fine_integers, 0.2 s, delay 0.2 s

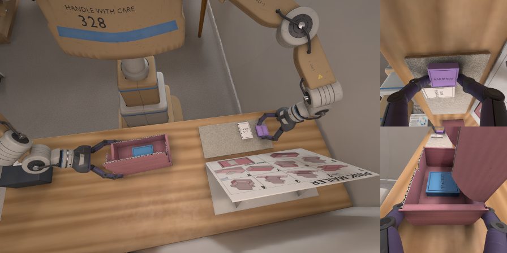R 426 -83 41, 1 85 -53, 100 0 1, 110, tips 0 -64 147, 0 63 148. L 387 505 29, -1 -40 -92, 100 -2 0, 42, tips 0 30 146, 0 -29 146. Base. Camera 618 104 754, -37 13 -92, 16 98 7
42590,-8256,4059,-16043,-16185,-9023,11050,0,-6383,14699,0,6326,14793,38669,50545,2914,20119,19797,-4237,4236,0,2984,14577,0,-2912,14640,0,0,0

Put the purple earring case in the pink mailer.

42511,-8292,3884,-16053,-16142,-8928,9572,0,-4361,15013,0,2856,15081,38050,46819,7235,18527,21094,-4020,2770,0,1830,14298,0,-1234,14240,-2,-14,0
